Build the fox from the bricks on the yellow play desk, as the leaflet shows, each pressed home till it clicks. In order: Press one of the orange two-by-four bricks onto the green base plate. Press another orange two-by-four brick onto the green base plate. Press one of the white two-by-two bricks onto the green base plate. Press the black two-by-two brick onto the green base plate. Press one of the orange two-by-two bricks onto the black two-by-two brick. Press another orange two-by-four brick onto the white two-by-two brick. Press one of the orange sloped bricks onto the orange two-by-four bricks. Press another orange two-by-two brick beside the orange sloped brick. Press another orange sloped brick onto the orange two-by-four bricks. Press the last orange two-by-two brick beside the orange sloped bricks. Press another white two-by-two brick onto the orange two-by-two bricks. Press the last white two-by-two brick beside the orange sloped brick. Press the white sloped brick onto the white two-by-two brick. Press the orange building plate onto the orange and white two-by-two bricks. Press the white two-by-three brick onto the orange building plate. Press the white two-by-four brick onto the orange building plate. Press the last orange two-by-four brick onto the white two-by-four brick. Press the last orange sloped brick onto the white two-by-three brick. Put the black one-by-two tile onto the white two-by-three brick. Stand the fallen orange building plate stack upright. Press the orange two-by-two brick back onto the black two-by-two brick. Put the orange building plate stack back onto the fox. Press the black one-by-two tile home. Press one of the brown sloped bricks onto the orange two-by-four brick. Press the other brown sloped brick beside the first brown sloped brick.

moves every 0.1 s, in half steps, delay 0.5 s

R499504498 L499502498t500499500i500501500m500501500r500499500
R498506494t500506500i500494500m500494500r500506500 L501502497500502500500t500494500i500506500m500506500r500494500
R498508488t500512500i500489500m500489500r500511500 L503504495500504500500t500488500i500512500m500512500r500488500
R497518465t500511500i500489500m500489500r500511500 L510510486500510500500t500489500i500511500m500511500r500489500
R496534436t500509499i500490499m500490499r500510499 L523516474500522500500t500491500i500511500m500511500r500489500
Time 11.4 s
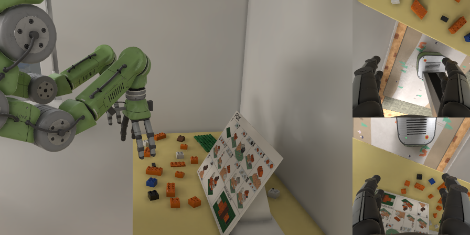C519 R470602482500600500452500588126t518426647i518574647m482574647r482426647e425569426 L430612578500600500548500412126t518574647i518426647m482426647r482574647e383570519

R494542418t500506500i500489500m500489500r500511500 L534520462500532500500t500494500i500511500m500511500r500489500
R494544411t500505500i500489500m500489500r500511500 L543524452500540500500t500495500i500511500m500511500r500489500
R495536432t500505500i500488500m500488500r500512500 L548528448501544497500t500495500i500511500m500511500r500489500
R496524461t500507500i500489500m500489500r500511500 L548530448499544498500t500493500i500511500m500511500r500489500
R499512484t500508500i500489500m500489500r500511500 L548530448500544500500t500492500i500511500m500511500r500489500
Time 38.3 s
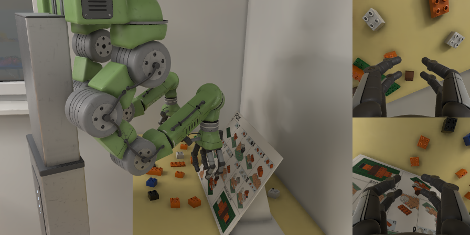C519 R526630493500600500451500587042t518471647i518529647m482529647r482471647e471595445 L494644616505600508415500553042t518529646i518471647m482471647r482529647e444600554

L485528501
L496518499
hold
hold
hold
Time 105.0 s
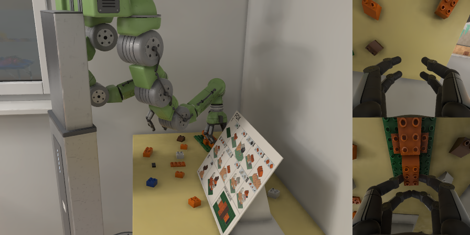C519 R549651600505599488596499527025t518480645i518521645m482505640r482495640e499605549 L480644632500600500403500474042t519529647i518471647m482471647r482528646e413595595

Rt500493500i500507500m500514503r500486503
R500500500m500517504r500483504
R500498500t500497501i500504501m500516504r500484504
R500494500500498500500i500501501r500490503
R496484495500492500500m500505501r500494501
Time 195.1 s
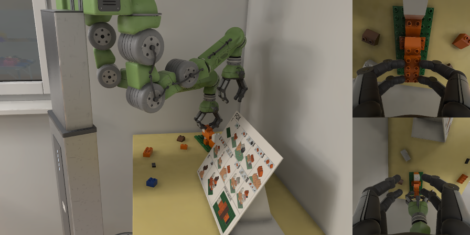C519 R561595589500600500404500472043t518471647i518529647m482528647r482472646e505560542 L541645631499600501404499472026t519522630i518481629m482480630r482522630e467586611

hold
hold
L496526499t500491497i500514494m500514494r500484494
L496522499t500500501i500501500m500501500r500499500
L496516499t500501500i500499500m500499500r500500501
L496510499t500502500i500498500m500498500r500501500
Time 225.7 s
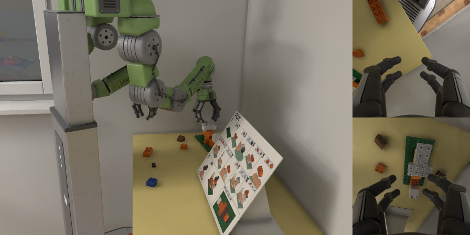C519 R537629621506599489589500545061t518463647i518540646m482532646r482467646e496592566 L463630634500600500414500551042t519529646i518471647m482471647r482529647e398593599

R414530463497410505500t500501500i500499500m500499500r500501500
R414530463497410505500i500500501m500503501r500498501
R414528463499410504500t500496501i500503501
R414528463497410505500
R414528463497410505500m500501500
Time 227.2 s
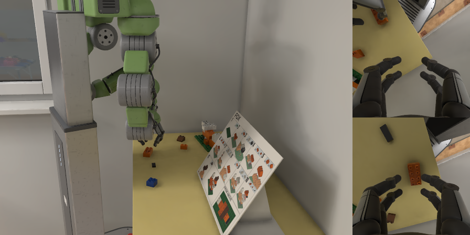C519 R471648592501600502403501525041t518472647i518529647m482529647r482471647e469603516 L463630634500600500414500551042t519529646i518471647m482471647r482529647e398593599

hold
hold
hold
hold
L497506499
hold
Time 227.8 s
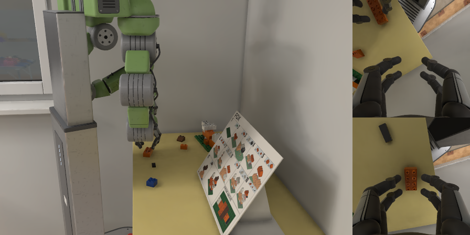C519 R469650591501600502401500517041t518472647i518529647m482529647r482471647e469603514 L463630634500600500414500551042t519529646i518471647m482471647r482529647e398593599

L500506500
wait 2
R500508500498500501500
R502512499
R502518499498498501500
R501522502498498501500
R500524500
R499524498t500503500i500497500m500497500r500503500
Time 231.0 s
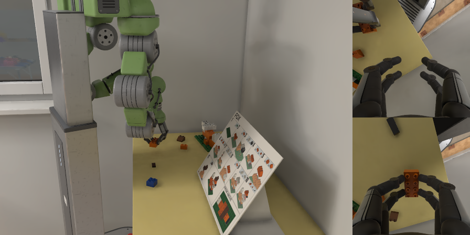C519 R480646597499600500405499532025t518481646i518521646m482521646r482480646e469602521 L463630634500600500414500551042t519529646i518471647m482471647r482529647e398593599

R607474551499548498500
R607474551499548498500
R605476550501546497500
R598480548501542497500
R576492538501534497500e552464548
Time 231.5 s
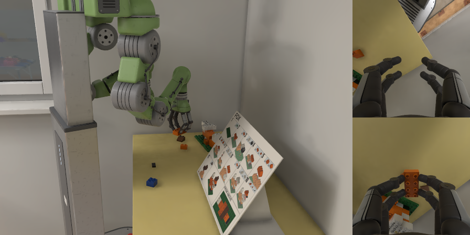C519 R509638611499600499429500570025t518481646i518521646m482521646r482480646e477599542 L463630634500600500414500551042t519529646i518471647m482471647r482529647e398593599

R553502527502524499500
R528506514502514499500
R508506506
hold
R498504501501500497500
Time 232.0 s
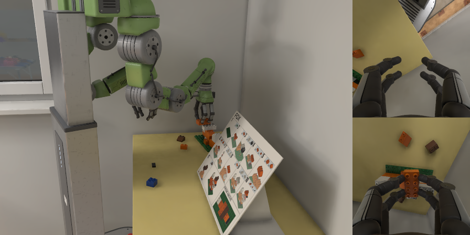C519 R537631625499600499463501593025t518481646i518521646m482521646r482480646e494591562 L463630634500600500414500551042t519529646i518471647m482471647r482529647e398593599

hold
hold
hold
hold
hold
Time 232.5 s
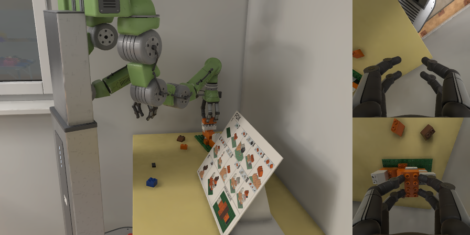C519 R542631627499600499472500596025t518481646i518521646m482521646r482480646e499588567 L463630634500600500414500551042t519529646i518471647m482471647r482529647e398593599

hold
hold
R499500498
hold
hold
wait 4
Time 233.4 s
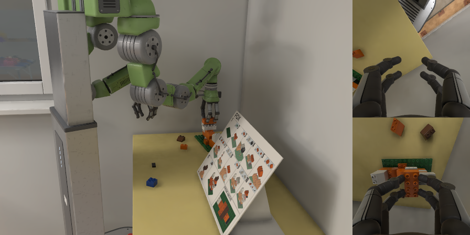C519 R542631628499600499472500596025t518481646i518521646m482521646r482480646e499589567 L463630634500600500414500551042t519529646i518471647m482471647r482529647e398593599

R499504498
hold
R502508499501500502500
R502512499
R500512500
R500508500
R500506500
R499508498
R499512498
R499518498
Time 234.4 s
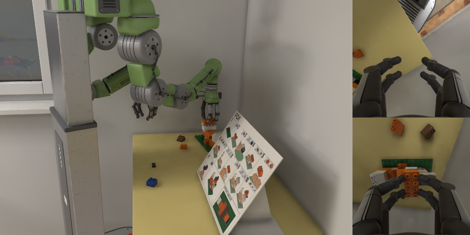C519 R542633627498600499472500596025t518481646i518521646m482521646r482480646e499589567 L463630634500600500414500551042t519529646i518471647m482471647r482529647e398593599

R499522498
R499528498
R499532498
R499532498
hold
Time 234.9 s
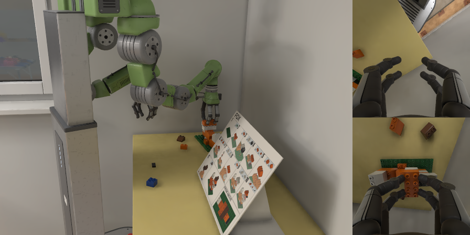C519 R543634628499600500472500596025t518481645i518521645m482521646r482480646e499590566 L463630634500600500414500551042t519529646i518471647m482471647r482529647e398593599

hold
hold
R499526498t500515494i500478491m500478491r500522491
R499522498t500501500i500499500m500499500r500501500
R499516498t500499500i500501500m500501500r500499500
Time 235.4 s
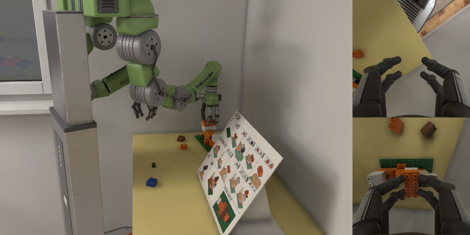C519 R542635628499600501472499596025t518481645i518521645m482521645r482480645e499591566 L463630634500600500414500551042t519529646i518471647m482471647r482529647e398593599

R499510498t500499500i500501500m500501500
R499504498t500499500i500501500m500501500r500499500
R499498498t500498500i500502500m500502500r500499500
R499496498t500494500i500505500m500505500r500494500
Ri500505501m500505501
R499498498t500496501i500503501
R499492498r500498501
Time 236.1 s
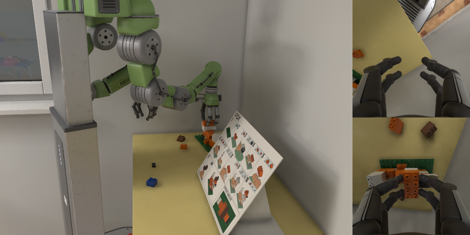C519 R543636628499600500472500596029t518478646i518523646m482523646r482478646e499591566 L463630634500600500414500551042t519529646i518471647m482471647r482529647e398593599

R497476499
R495464497502496499500
R482466491501482497500
R467480483501468496500
R445506474502446493500
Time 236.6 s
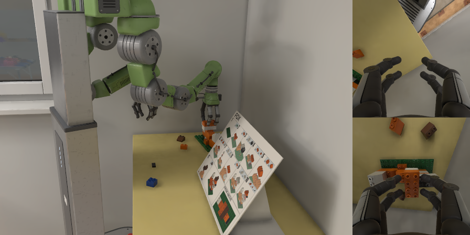C519 R542634627499600500472500596041t518472646i518529646m482528647r482472646e499590566 L463630634500600500414500551042t519529646i518471647m482471647r482529647e398593599

R429534464504428492500
R419552457506418492500
R419558457508418493500
R426560461507424496500
R437562468508434498500
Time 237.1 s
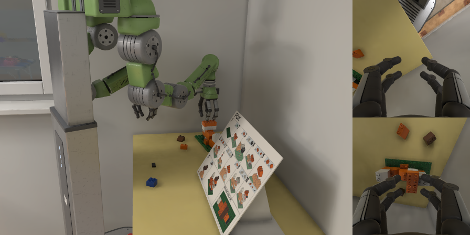C519 R539627626501600501460499592041t518471647i518529647m482529647r482471647e496588564 L463630634500600500414500551042t519529646i518471647m482471647r482529647e398593599

R457560478506456498500
R475552487502476499500
R490536495
R497520499500498500500
hold
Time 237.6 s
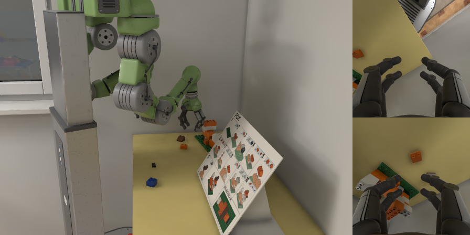C519 R518639615504599509409500542041t518471647i518529647m482529647r482471647e480600545 L463630634500600500414500551042t519529646i518471647m482471647r482529647e398593599

hold
hold
hold
hold
R500508500
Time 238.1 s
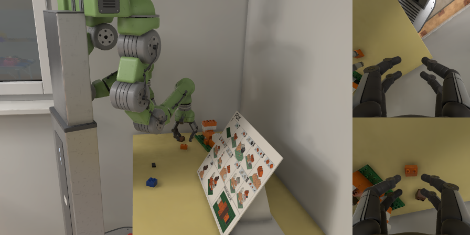C519 R512650612503599512402500520041t518471647i518529647m482529647r482471647e476604537 L463630634500600500414500551042t519529646i518471647m482471647r482529647e398593599

R500512500503500501500
R500518500
R500522500502502499500
R500524500
R497524499t500503500i500497500m500497500r500503500
R499520498t500509500i500492500m500491500r500509500
R499514498t500512500i500488500m500488500r500512500
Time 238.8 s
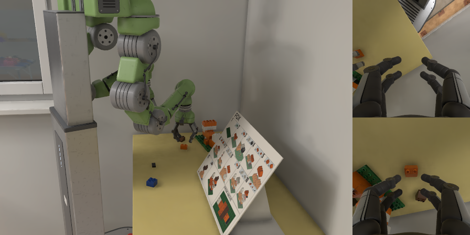C519 R512651612503599513402500520041t518471647i518529647m482529647r482471647e476605537 L463630634500600500414500551042t519529646i518471647m482471647r482529647e398593599

R500510500t500508498i500489497m500489497r500512497
Rt500517492i500474489m500476489r500525489
Rt500528485i500461478m500465479r500535479
Rt501530485i500458476m500469481r500530481
Rt501531484i500457475m500475485r500525485
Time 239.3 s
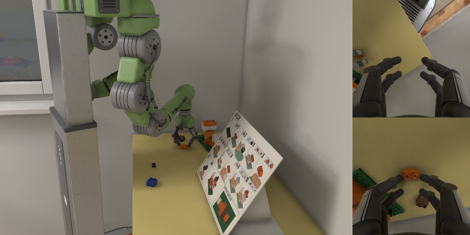C519 R512656612503599514402500521031t518477647i518524647m482524647r482476647e475606536 L463630634500600500414500551042t519529646i518471647m482471647r482529647e398593599

hold
hold
R499498498
R499492498
R500476500
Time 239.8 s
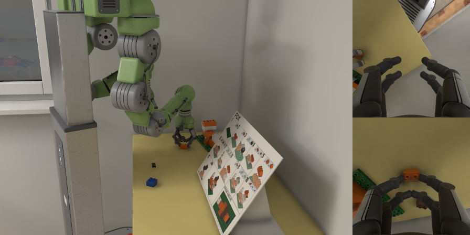C519 R512657612503599514402500521025t518480646i518521646m482505640r482495640e475607536 L463630634500600500414500551042t519529646i518471647m482471647r482529647e398593599

R500458500
R500440500
R501432502500498500500
R513432513500492500500
R528436527498486501500
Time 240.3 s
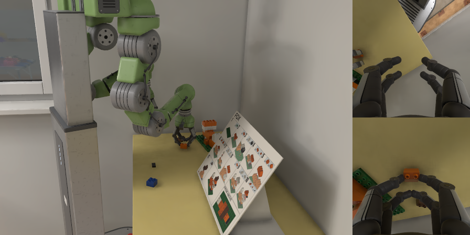C519 R512655612503599514402500521025t519481646i518521646m482505640r482495641e475606536 L463630634500600500414500551042t519529646i518471647m482471647r482529647e398593599

R546444546498478501500
R562452562498470501500
R572456573498464501500e561430585 Le500490500
R575460575500462500500e565426584 Le500492500
R568472566499466498500
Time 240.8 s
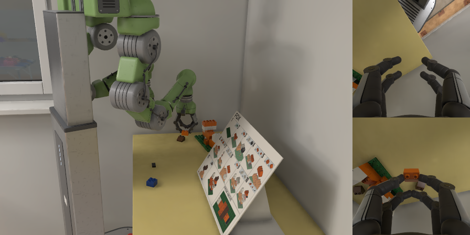C519 R514637614502599514401500517025t519481646i518521646m482505641r482495641e477601539 L463630634500600500414500551042t519529646i518471647m482471647r482529647e398593599

R556488555501472497500
R537508536501482497500t499530485i501457475
R519524519501490497500i501457475
R506524506i501457475
R502514499i502457475
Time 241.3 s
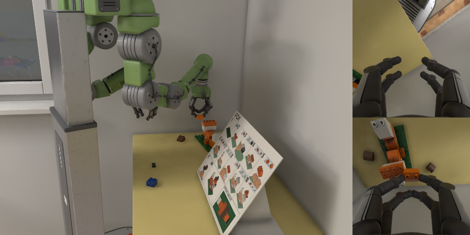C519 R532625632497599512401499486025t519481646i518521646m482505641r482495641e492587560 L463630634500600500414500551042t519529646i518471647m482471647r482529647e398593599

R499508498502500499500i502457475
Ri502457475
Ri501457475
Ri501457475
Ri501457475
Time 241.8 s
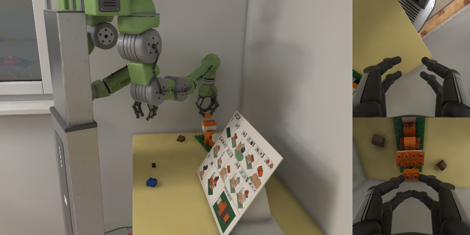C519 R539627640497599511403500474025t518480646i518521646m482505641r482495641e499582569 L463630634500600500414500551042t519529646i518471647m482471647r482529647e398593599

Ri501457475
Ri501457475
Ri501457475
Ri501457475
Ri501457475
Ri501457475
Ri501457475
Ri501457475
Ri501457475
Ri501457475
Ri501457475
Ri501457475
Ri501457475
R500502500i501457475
R500504500i501457475
R500508500i501457475
R502514499i501457475
R502518499i501457475
R499520498i501457475
R499518498i501457475
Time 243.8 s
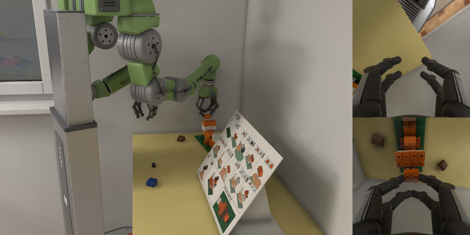C519 R539628640497599512403500474025t518480646i518521646m482505641r482495641e499582569 L463630634500600500414500551042t519529646i518471647m482471647r482529647e398593599

R499514496i501457475
R501510496500500500500i501457475
R501508496i501457475
R499506498
R500508500
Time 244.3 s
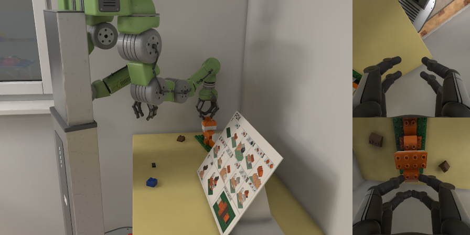C519 R539632640497599512403500474025t518480646i518521646m482505641r482495641e499584569 L463630634500600500414500551042t519529646i518471647m482471647r482529647e398593599

R500510500
R499514498
R499518498
R499520498
R499518498
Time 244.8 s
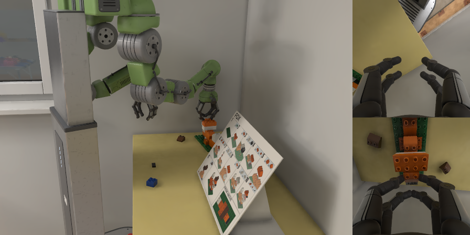C519 R539634639496599512403500474025t518481646i518521646m482505641r482495641e499585569 L463630634500600500414500551042t519529646i518471647m482471647r482529647e398593599

R497518499
hold
hold
hold
R499516498t500516494i501476491m500487493r500513493
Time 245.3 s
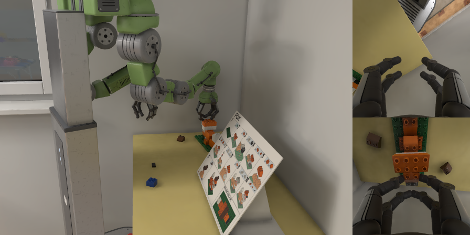C519 R540635640497599512403500474025t518481645i518521645m482505641r482495641e499585569 L463630634500600500414500551042t519529646i518471647m482471647r482529647e398593599

R499514498t500499500i500499500m500499500r500501500
R499510498i500501500m500501500r500499500
R497506499t500498500m500501500r500499500
R497500499t500499500i500501500m500501500r500499500
R497496499t500498500i500501500m500502500r500498500
Rt500492500i500507500m500514502r500486502
Rt500491501m500517504r500483504
Rt501495501i500504501m500516504r500484504
Rt501500501i500500501m500510503r500490503
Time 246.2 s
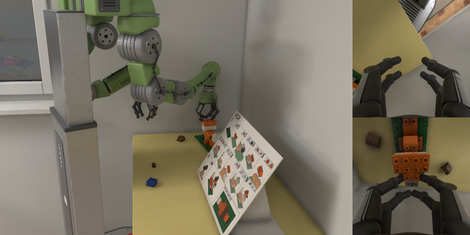C519 R539635640497599511403500474030t518478646i518524646m482507641r482493642e499585569 L463630634500600500414500551042t519529646i518471647m482471647r482529647e398593599

Rt500502500r500494501
Rt500501500i500499500m500503501
Rr500498500
hold
hold
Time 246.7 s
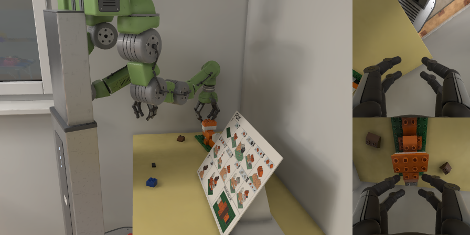C519 R539635640496599512403500474044t518470647i518530646m482525646r482476646e499585569 L463630634500600500414500551042t519529646i518471647m482471647r482529647e398593599

Rt500498501i500502501m500503501r500497501
Rt500487503i500513503m500514503r500487503
Rt500471503i500529503m500529503r500471503
Rt500464500i500537500m500538500r500462500
Rt500472497i500532496m500532496r500468497
Rt500483496m500518496
Rt500491498i500508498
hold
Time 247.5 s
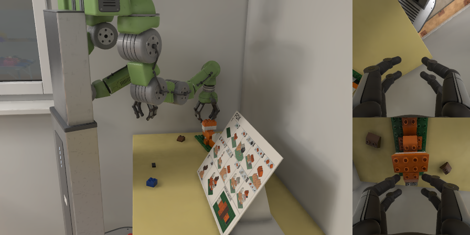C519 R539635640496599512403500474050t518467648i518533648m482533648r482467648e499585569 L463630634500600500414500551042t519529646i518471647m482471647r482529647e398593599

Rt500499500
R500500500t500501500
R499498498
R499490496
R498478494500502500500
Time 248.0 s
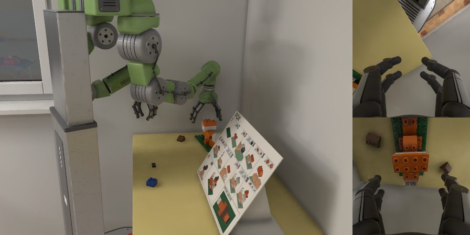C519 R539635640496599512403500474126t518426647i518573647m482573647r482427647e499585569 L463630634500600500414500551042t519529646i518471647m482471647r482529647e398593599

R489476487500508500500t500506500i500494500m500495500r500505500
R478482471500518500500t500511500i500489500m500489500r500511500
R464496455498528501500t500511500i500489500m500489500r500511500
R454510441498538501500t500509499i500490499m500490499r500510499
R449520433496542501500t500506499i500490499m500490499r500510499
